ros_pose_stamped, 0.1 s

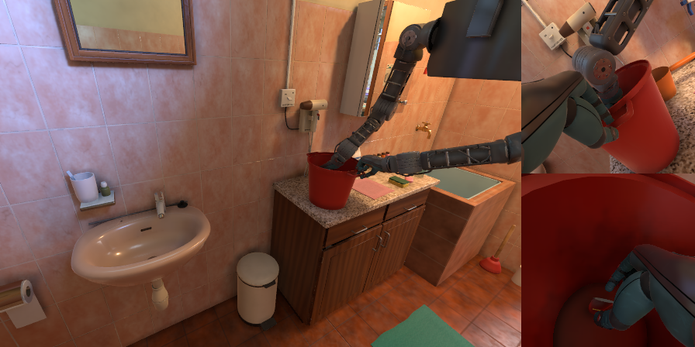R 392 -321 85, 16 19 -97, 9 -98 -18, 21, tips 15 22 125, 15 72 125, 7 43 74, -10 40 66. L 359 -146 213, -1 -46 -89, 3 89 -46, 0, tips 15 -37 124, 16 -57 126, 6 -45 66, -10 -42 59. Base. Camera 1222 420 624, -48 -77 -41, -86 51 4
right_pose: {position: {x: 0.3924, y: -0.3210, z: 0.0855}, orientation: {x: -0.992, y: -0.037, z: -0.083, w: 0.092}}
right_gripper: {position: 0.0205}
right_thumb: {thumb_x: 0.0149, thumb_y: 0.0219, thumb_z: 0.1247}
right_index: {index_x: 0.0154, index_y: 0.0716, index_z: 0.1254}
right_middle: {middle_x: 0.0065, middle_y: 0.0432, middle_z: 0.0742}
right_ring: {ring_x: -0.0098, ring_y: 0.0404, ring_z: 0.0660}
left_pose: {position: {x: 0.3586, y: -0.1458, z: 0.2132}, orientation: {x: 0.015, y: 0.971, z: -0.237, w: 0.000}}
left_gripper: {position: 0.0000}
left_thumb: {thumb_x: 0.0153, thumb_y: -0.0366, thumb_z: 0.1241}
left_index: {index_x: 0.0158, index_y: -0.0573, index_z: 0.1259}
left_middle: {middle_x: 0.0063, middle_y: -0.0449, middle_z: 0.0660}
left_ring: {ring_x: -0.0100, ring_y: -0.0415, ring_z: 0.0586}
base: {forward: 0.0000, left: 0.0000, turn_left: 0.000}

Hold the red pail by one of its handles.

right_pose: {position: {x: 0.3915, y: -0.3223, z: 0.1252}, orientation: {x: -0.992, y: -0.035, z: -0.083, w: 0.092}}
right_gripper: {position: 0.0202}
right_thumb: {thumb_x: 0.0150, thumb_y: 0.0215, thumb_z: 0.1247}
right_index: {index_x: 0.0154, index_y: 0.0721, index_z: 0.1253}
right_middle: {middle_x: 0.0065, middle_y: 0.0433, middle_z: 0.0744}
right_ring: {ring_x: -0.0098, ring_y: 0.0404, ring_z: 0.0658}
left_pose: {position: {x: 0.3584, y: -0.1454, z: 0.2130}, orientation: {x: 0.015, y: 0.971, z: -0.237, w: 0.000}}
left_thumb: {thumb_x: 0.0156, thumb_y: -0.0422, thumb_z: 0.1227}
left_index: {index_x: 0.0168, index_y: -0.0504, index_z: 0.1237}
left_middle: {middle_x: 0.0063, middle_y: -0.0448, middle_z: 0.0658}
left_ring: {ring_x: -0.0100, ring_y: -0.0416, ring_z: 0.0585}
base: {forward: 0.0002, left: 0.0000, turn_left: 0.000}
